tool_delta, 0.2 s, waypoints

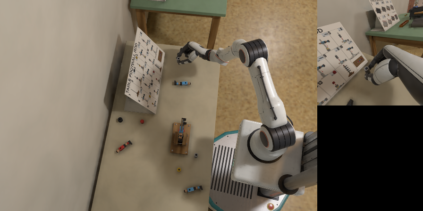R 62 1676 947, -69 70 -18, -26 -2 96, 3, tips 21 48 177, 23 83 179, 9 62 94, -14 58 82, -30 58 75. Base. Camera 1759, -4 93 36, 100 4 0

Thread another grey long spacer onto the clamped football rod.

R540457483509501493497t502519494i502482494m500500497r499500498l500501498 B500500500
